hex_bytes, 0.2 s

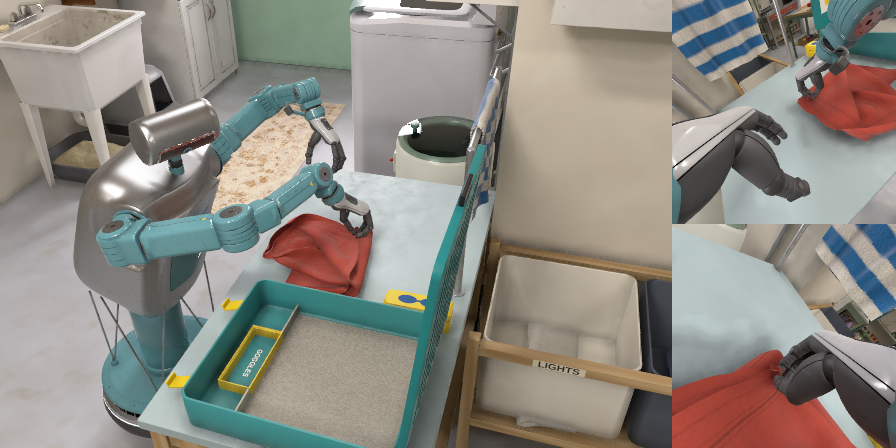R 14 1062 1467, -3 100 0, 100 3 5, 0, tips 17 46 119, 21 59 123, 4 58 122. L -78 965 1684, -23 95 -22, -87 -10 48, 70, tips 15 -4 124, 21 -89 125, 4 -89 125. Base. Camera 1893, -2 57 82, 100 4 0

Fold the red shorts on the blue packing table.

8047F6800800800800FFF8008137FD8017EC7FF7FF7E680380080080080080080045D800800800800800800800800800800800800
